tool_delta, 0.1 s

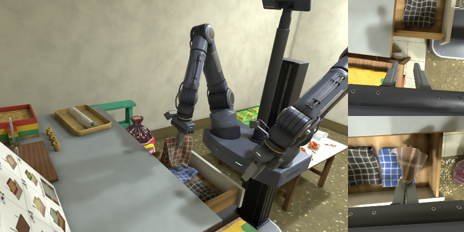R 63 544 977, -9 100 2, -59 -7 80, 3. L 280 464 650, -32 94 15, 79 18 59, 30. Base. Camera 1390, 3 39 92, 100 -7 0

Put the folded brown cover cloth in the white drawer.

R500499502500500500499 L500500500 B500500500
